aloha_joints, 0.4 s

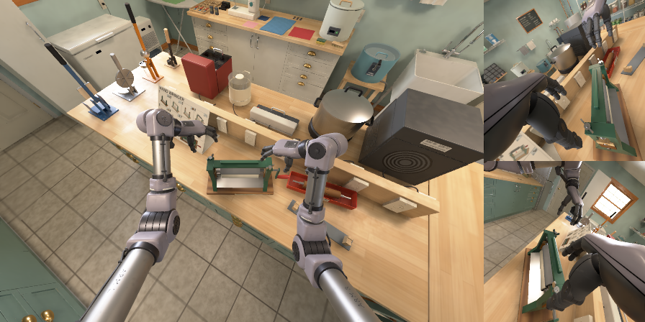R joints 29 -2 108 40 -108 -34, 537 -129 343, 0 17 -99, 50 85 14, 86, tips 15 -3 124, 25 97 126, 5 97 126, -11 40 66, -27 38 59. L joints 43 3 81 44 -99 -42, 632 159 342, 0 -17 -98, -50 85 -15, 85, tips 15 3 124, 25 -96 125, 5 -97 125, -11 -40 66, -27 -38 60. Torso joints 796. Base. Head 0 60. Camera 227 0 902, 50 0 -87, 0 -100 0
[0.758, 0.045, 1.419, 0.763, -1.726, -0.735, 0.88, 0.015, 0.003, 0.124, 0.025, -0.096, 0.125, 0.005, -0.097, 0.125, -0.011, -0.040, 0.066, -0.027, -0.038, 0.060, 0.510, -0.040, 1.881, 0.704, -1.891, -0.597, 0.89, 0.015, -0.003, 0.124, 0.025, 0.097, 0.126, 0.005, 0.097, 0.126, -0.011, 0.040, 0.066, -0.027, 0.038, 0.059, 0.796, 0.000, 0.000, 0.000, 0.000, 1.048]

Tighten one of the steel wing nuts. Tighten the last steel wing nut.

done
